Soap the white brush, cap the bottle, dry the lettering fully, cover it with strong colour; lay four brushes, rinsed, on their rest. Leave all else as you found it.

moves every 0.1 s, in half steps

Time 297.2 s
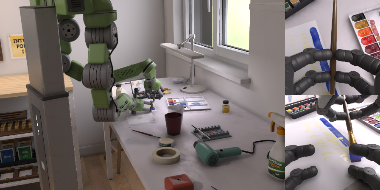C516 R492658742541536584590500456046t518469631i518531631m482531631r482469631e453621616 L510651761515582556595503470002t518509630i518492631m482491630r482510630e425607712

L499508510
L497504520
L497502534
L499502544
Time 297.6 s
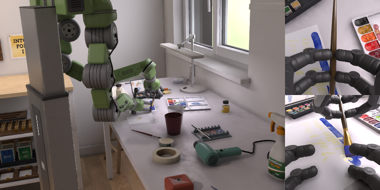C516 R492658742541536584590500456046t518469631i518531631m482531631r482469631e453621616 L509651766515582555595503470002t518509630i518492631m482491630r482510630e426607713

L498502549
L498502549
L497502551
L497502551
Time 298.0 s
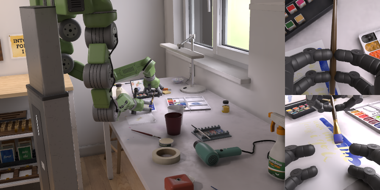C516 R492658742541536584590500456046t518469631i518531631m482531631r482469631e453621616 L509651777515582555595503470002t518509630i518492631m482491630r482510630e427607716

L497502551i500528477m500529476r500470476
L498502549
L498502549
L498502549
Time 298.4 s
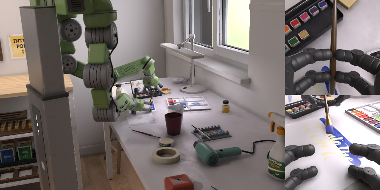C516 R492658742541536584590500456046t518469631i518531631m482531631r482469631e453621616 L508651787515582555595503470002t518509630i518492631m482491630r482510630e430606720

L496502549
L496502549
L498502549
Rm500505502 L498502549
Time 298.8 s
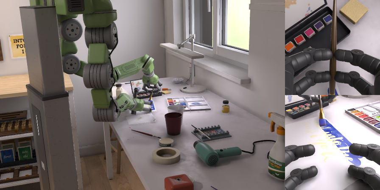C516 R492658742541536584590500456046t518469631i518531631m482531631r482469631e453621616 L508651798514582555595503470002t518509630i518492631m482491630r482510630e432605724

L497502548
L499500547
L499502538
L499500527
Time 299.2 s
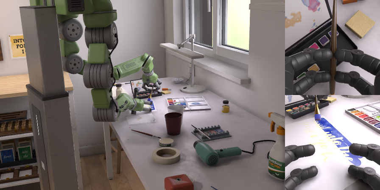C516 R492658742541536584590500456046t518469631i518531631m482531631r482469631e453621616 L507651806514582555595503470002t518509630i518492631m482491630r482510630e435604728

L500496514
L499490507
Rr500487504 L499478504
L500472503
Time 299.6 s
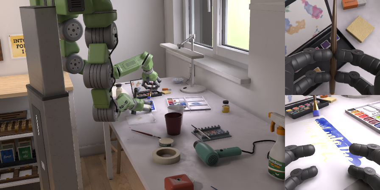C516 R492658742541536584590500456046t518469631i518531631m482531631r482469631e453621616 L507648808515582555595503470002t518509630i518492631m482491630r482510630e435603729

L501480501
hold
hold
hold
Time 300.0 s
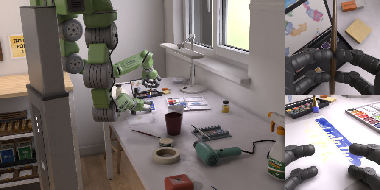C516 R492658742541536584590500456046t518469631i518531631m482531631r482469631e453621616 L507646807515582555595503470002t518509630i518492631m482491630r482510630e435603729

L499494467
Rr500487503 L499490428
L499496400
L499506385
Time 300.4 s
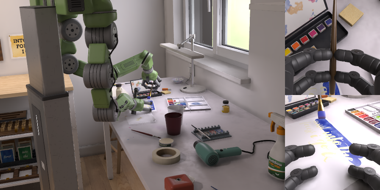C516 R492658742541536584590500456046t518469631i518531631m482531631r482469631e453621616 L507644791515582556595503470002t518509630i518492631m482491630r482510630e431604723

L497512378
L499512380
L497510393
L499512414
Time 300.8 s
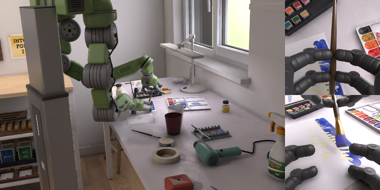C516 R492658742541536584590500456046t518469631i518531631m482531631r482469631e453621616 L506646766515582556595503470002t518509630i518492631m482491630r482510630e424607713

L499522451
L500528486
L500526500
Rr500486504 L501516504
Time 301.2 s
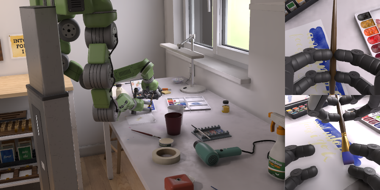C516 R492658742541536584590500456046t518469631i518531631m482531630r482469630e453621616 L506651762515582556595503470002t518509630i518492631m482491630r482510630e422608712

L500508511
L499504521
L499502533
L499502544
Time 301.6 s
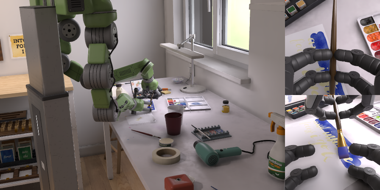C516 R492658742541536584590500456046t518469631i518531631m482531631r482469631e453621616 L506651767515582555595503470002t518509630i518492631m482491630r482510630e423608713

L497502548
L498502549
L497502551
L497502551
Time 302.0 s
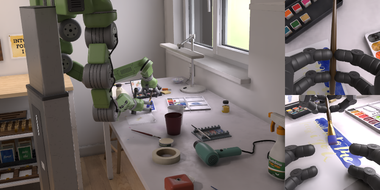C516 R492658742541536584590500456046t518469631i518531631m482531631r482469631e453621616 L505652777514582555595503470002t518509630i518492631m482491630r482510630e425608715

L498502549
L498502549
L497502551503500500500
L497502551
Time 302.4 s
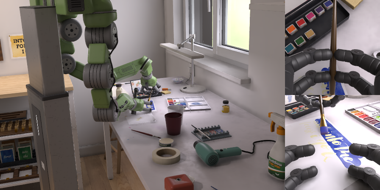C516 R492658742541536584590500456046t518469631i518531631m482531631r482469631e453621616 L505651788514582555595503470002t519509630i518492631m482491630r482510630e427607719

L497502548501500499500
L497502548
L497502551
L498502549
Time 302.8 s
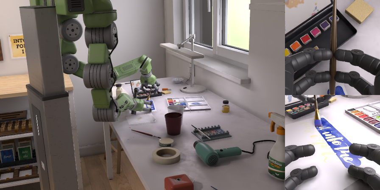C516 R492658742541536584590500456046t518469631i518531631m482531631r482469631e453621616 L504652798515582555595503470002t518509630i518492631m482491630r482510630e430607723

L497502548
L499502547
L500502537
L499502524
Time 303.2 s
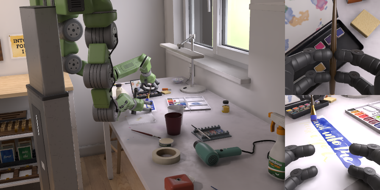C516 R492658742541536584590500456046t518469631i518531631m482531630r482469631e453621616 L504651807515582555595503470002t519509630i518492631m482491630r482510630e432606727

L499496516
L499488510
L501478504t500482486m500529474r500470475
L501472501
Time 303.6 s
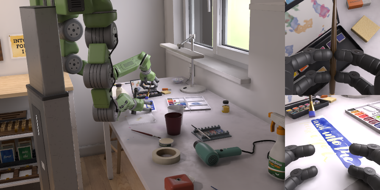C516 R492658742541536584590500456046t518469631i518531631m482531630r482469631e453621616 L504648808515582556595503470002t519509630i518492631m482491630r482510630e433605728

Rm500505502 L501480501
hold
hold
hold
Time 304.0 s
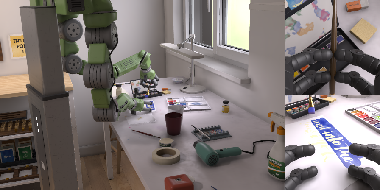C516 R492658742541536584590500456046t518469631i518531631m482531630r482469631e453621616 L504646808515582556595503470002t519509630i518492631m482491630r482510630e433604728

L500494500
L500482497
L500470489499502501500
L501460479
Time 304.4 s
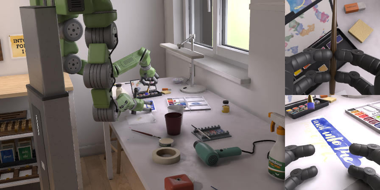C516 R492658742541536584590500456046t518469631i518531631m482531630r482469631e453621616 L504641806515582555595503469002t519509630i518492631m482491630r482510630e433603728

L506454460501502501500
L507454442501504501500
Re500508500 L509456421500506503500e486484466
L511458407500506503500
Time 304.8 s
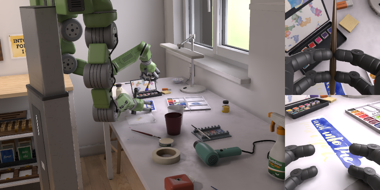C516 R492658742541536584590500456046t518469631i518531631m482531630r482469631e453621616 L506630791516581556594505466002t519509630i518492631m482491630r482510630e430601723

L514462395503504503500
L517466390504500504500
Rm500506503 L524468385507496504500
L531470387510492501500
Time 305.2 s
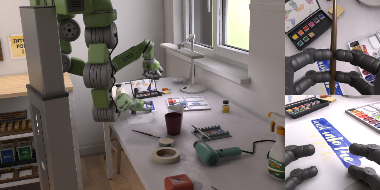C516 R492658742541536584590500456046t518469631i518531631m482531631r482469631e453621616 L510622767514578560594508467002t519509630i518492631m482491630r482510630e429598714

L537472390514486500500
L540474393517480500500
L543476398518478499500
L544480400520480497500
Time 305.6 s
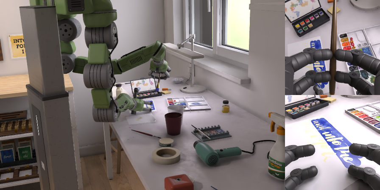C516 R492658742541536584590500456046t518469631i518531631m482531631r482469631e453621616 L518616743506569572598511482002t519509630i518492631m482491630r482510630e439593706

L543482401520486494500
Rm500506502 L538480400517490492500
L536480397516496490500
L533482391516504490500
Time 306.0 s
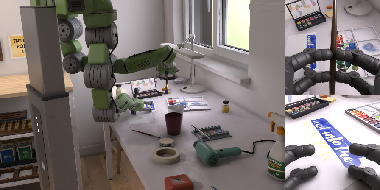C516 R492658742541536584590500456046t518469631i518531631m482531631r482469631e453621616 L527612720505558581599507489002t519509630i518492631m482491630r482510630e450586695

L530486391513508490500
L526490395511512492500
L521500408510512493500
L517512424506512494500
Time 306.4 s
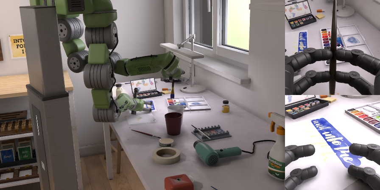C516 R492658742541536584590500456046t518469631i518531631m482531631r482469631e453621616 L532610698515549586598502482002t519509630i518492631m482491630r482510630e455583682

L513526445504510496500
L509540463503506497500
L504556482500504497500
L501566493
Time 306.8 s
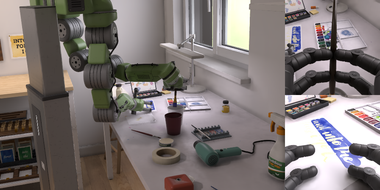C516 R492658742541536584590500456046t518469631i518531631m482531631r482469631e453621616 L534620690519547586597500478002t519509630i518492631m482491630r482510630e456585676

Rm500507502 L500568500
L500562503
L500546503
L499530504
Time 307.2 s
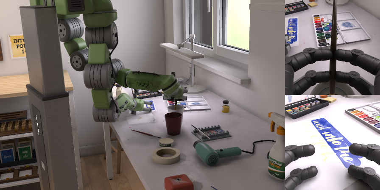C516 R492658742541536584590500456046t518469631i518531631m482531631r482469631e453621616 L534632690520547586597500478002t519509630i518492631m482491630r482510630e457590676

L500514503
hold
hold
L499500504
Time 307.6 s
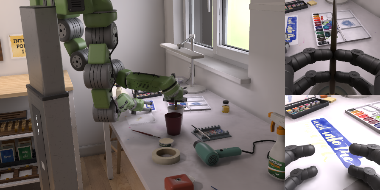C516 R492658742541536584590500456046t518469631i518531631m482531631r482469631e453621616 L534633690520548586597500477002t519509630i518492631m482491630r482510630e457591676

hold
hold
Rr500486503 L500490503
L500478503
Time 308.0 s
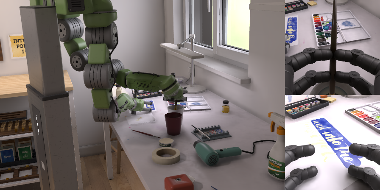C516 R492658742541536584590500456046t518469631i518531631m482531631r482469631e453621616 L534631690520548586597500477002t519509630i518492631m482491630r482510630e456591676

L500462503
L500448503
L500438506
L499436510501498501500
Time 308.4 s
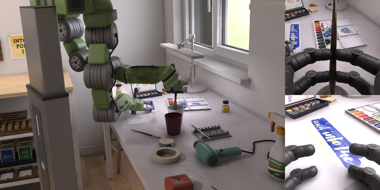C516 R492658742541536584590500456046t518469631i518531631m482531631r482469631e453621616 L534619690520548586597500477002t519509630i518492631m482491630r482510630e456587677

L496444524499496504500
L493458541496494507500
L489482565496492510500
L486502588494488514500
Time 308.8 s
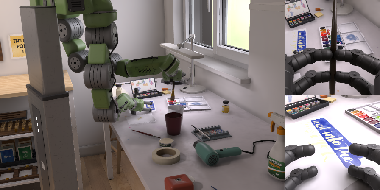C516 R492658742541536584590500456046t518469631i518531631m482531630r482469631e453621616 L532612700513551585598506482002t519509630i518492631m482491630r482510630e455584681

L481518603494486514500
L479526612496486510500
Rm500508503 L477526607497484497500t500482487i500528478
L477518599499484484500
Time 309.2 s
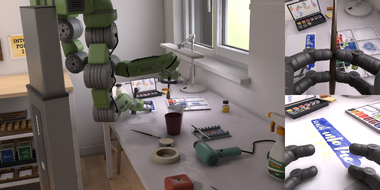C516 R492658742541536584590500456046t518469631i518531631m482531630r482469631e453621616 L527617723502554584599507493002t519509630i518492631m482491630r482510630e453588692

L480508579504488473500
L483498562506492466500
L490500555504494465500
L498506558503498472500
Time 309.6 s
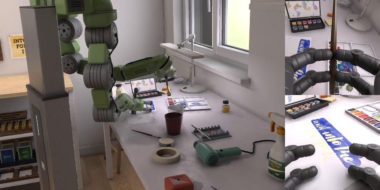C516 R492658742541536584590500456046t518469631i518531631m482531631r482469631e453621616 L524617737510551586599484499002t519509630i518492631m482491630r482510630e445596699

L510522572500502486500
L518536586497506497500
L525548596491510508500
L530556600490512518500
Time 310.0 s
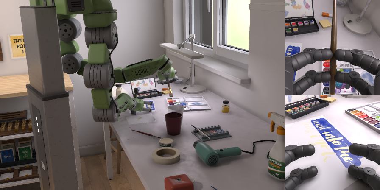C516 R492658742541536584590500456046t518469631i518531631m482531631r482469631e453621616 L529626756513554583599484495002t519509630i518492631m482491630r482510630e444601705

L530556598491512523500
Rr500486504 L527552586491512523500
L521540564491512517500
L514526540493508513500
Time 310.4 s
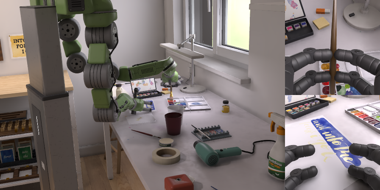C516 R492658742541536584590500456046t518469631i518531631m482531631r482469631e453621616 L534636771511561579599498488002t519509630i518492631m482491630r482510630e451600713

L506512520
L501504507
L499502501500502500500
hold
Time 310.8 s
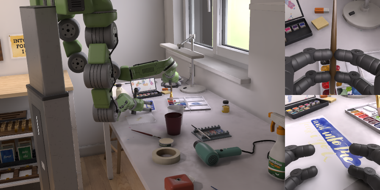C516 R492658742541536584590500456046t518469631i518531631m482531631r482469631e453621616 L534637773510561578599500487002t519509630i518492631m482491630r482510630e452599714

hold
L501500501
hold
L501504501
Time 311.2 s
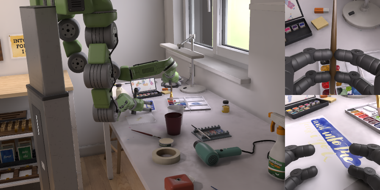C516 R492658742541536584590500456046t518469631i518531631m482531631r482469631e453621616 L535637773511561578599500487002t519509630i518492631m482491630r482510630e452599714

L501510501
L500518500
L501524499
L501526499
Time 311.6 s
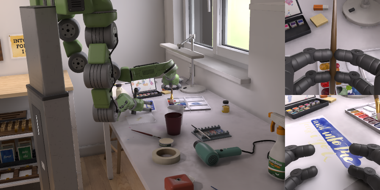C516 R492658742541536584590500456046t518469631i518531631m482531631r482469631e453621616 L535640772511561578599500487002t519509630i518492631m482491630r482510630e452600714

L500522500
L499516501
L500510503
L503506503
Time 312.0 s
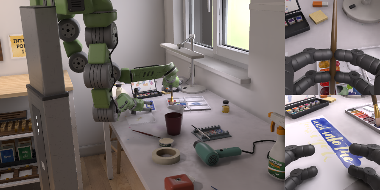C516 R492658742541536584590500456046t518469631i518531631m482531631r482469631e453621616 L535643772511561578599500487002t519509630i518492631m482491630r482510630e452601714

L506504503
hold
L497502503
L492502503
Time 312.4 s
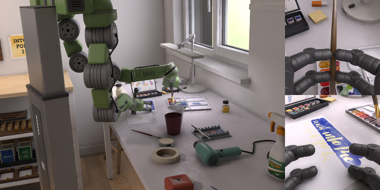C516 R492658742541536584590500456046t518469631i518531631m482531631r482469631e453621616 L535643772511562578599500487002t519509630i518492631m482491630r482510630e453601714

L487502501
hold
L501502501
L508502503
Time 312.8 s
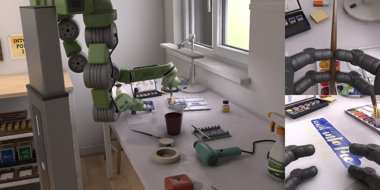C516 R492658742541536584590500456046t518469631i518531631m482531631r482469631e453621616 L535643772511562578599500487002t519509630i518492631m482491630r482510630e452601714

L513502504
L507502504
L497502503
L490502504
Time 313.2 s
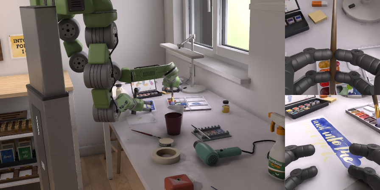C516 R492658742541536584590500456046t518469631i518531631m482531631r482469631e453621616 L535643772511562578599500487002t519509630i518492631m482491630r482510630e453601714

L487502501
L493502501
L503502503
L506502503
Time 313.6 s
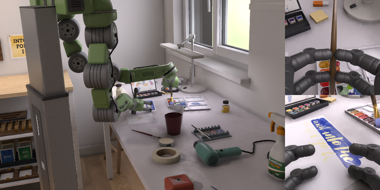C516 R492658742541536584590500456046t518469631i518531631m482531631r482469631e453621616 L535643772511562578599500487002t519509630i518492631m482491630r482510630e452601714

hold
L501502501
hold
hold
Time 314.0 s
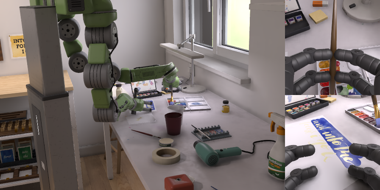C516 R492658742541536584590500456046t518469631i518531631m482531631r482469631e453621616 L535643772511562578599500487002t519509630i518492631m482491630r482510630e452601714

L506502503
L508502503
L501502504
L493502504
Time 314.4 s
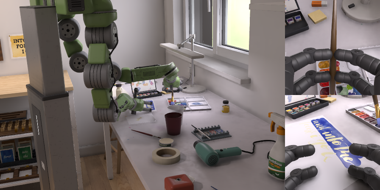C516 R492658742541536584590500456046t518469631i518531631m482531631r482469631e453621616 L536643772511562578599500487002t519509630i518492631m482491630r482510630e453600714

L489502503
L489502503500500500500
L496502501
L506502500
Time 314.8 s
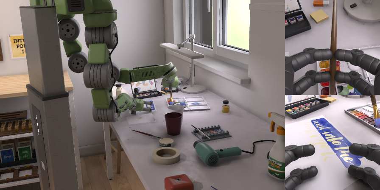C516 R492658742541536584590500456046t518469631i518531631m482531631r482469631e453621616 L534643772511562578599500487002t519509630i518492631m482491630r482510630e451601714

L511502503
L510502504
L501502504
L493502504
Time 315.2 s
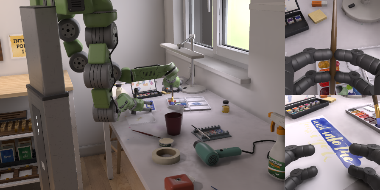C516 R492658742541536584590500456046t518469631i518531631m482531631r482469631e453621616 L536644772511562578599500487002t519509630i518492631m482491630r482510630e453600714

L489502503
L490502501
L497502500
L506502500
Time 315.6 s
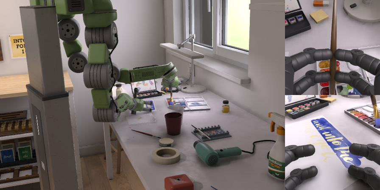C516 R492658742541536584590500456046t518469631i518531631m482531631r482469631e453621616 L534643772511562578599500487002t519509630i518492631m482491630r482510630e451601714

Rr500486505 L511502503
L510502504
L501502504
L493502504
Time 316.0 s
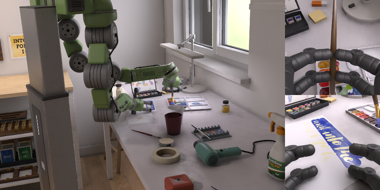C516 R492658742541536584590500456046t518469631i518531631m482531631r482469631e453621616 L536644772511562578599500487002t519509630i518492631m482491630r482510630e453601714

Rr500486504 L489502503
L490502501
L499502501
L507502501
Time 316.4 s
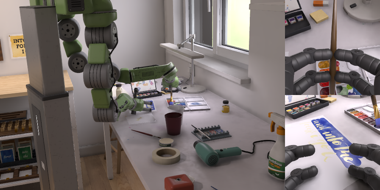C516 R492658742541536584590500456046t518469631i518531631m482531631r482469631e453621616 L535644772511562578599500487002t519509631i518492631m482491630r482510630e452601714

L511502503
L510502504
Rm500508502 L501502504
L493502504
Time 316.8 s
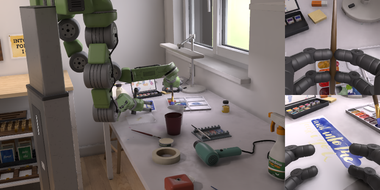C516 R492658742541536584590500456046t518469631i518531631m482531631r482469631e453621616 L536644772511562578599500487002t519509630i518492631m482491630r482510630e453600714

L489502503
L489502503
Rr500486503 L496502501
L507502501
